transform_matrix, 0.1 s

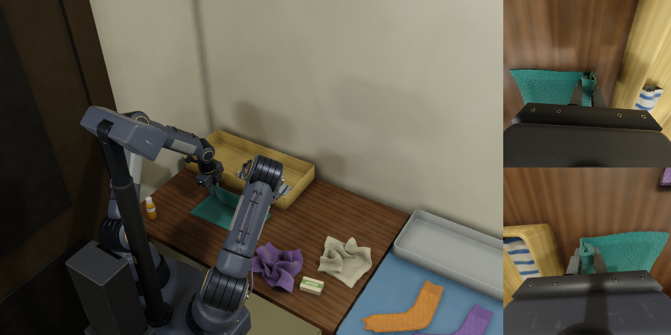R 538 1 31, 16 0 -99, -99 0 -16, 20. L 539 228 31, 15 1 -99, 99 0 15, 14. Base. Camera -607 -828 1376, 62 47 -63, 57 -82 -5
right matrix: -0.002 -0.988 0.157 0.538 -1.000 0.001 -0.004 0.001 0.003 -0.157 -0.988 0.031; gripper: 0.020
left matrix: -0.001 0.988 0.152 0.539 1.000 0.000 0.005 0.228 0.005 0.152 -0.988 0.031; gripper: 0.014
base: 0.000 0.000 0.000

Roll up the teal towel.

right matrix: -0.008 -0.991 0.137 0.538 -1.000 0.008 0.000 0.001 -0.001 -0.137 -0.991 0.035; gripper: 0.053
left matrix: -0.001 0.990 0.139 0.538 1.000 0.000 0.004 0.228 0.004 0.139 -0.990 0.035; gripper: 0.052
